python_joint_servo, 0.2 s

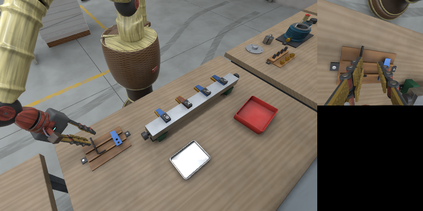R joints 71 46 18 60 17 73 104, 327 -614 963, 17 35 -92, 0 93 36, 31. Torso joints 274. Base. Camera 720 -649 1501, -37 48 -80, 81 59 -3
arm.servo_j([1.233, 0.803, 0.312, 1.049, 0.291, 1.273, 1.813])
arm.gripper.move(0.031)
torso.move(0.274)
base.move(0.000, 0.000, 0.000)

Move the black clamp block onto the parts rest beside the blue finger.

arm.servo_j([1.177, 0.599, 0.400, 1.224, 0.298, 1.065, 1.539])
arm.gripper.move(0.044)
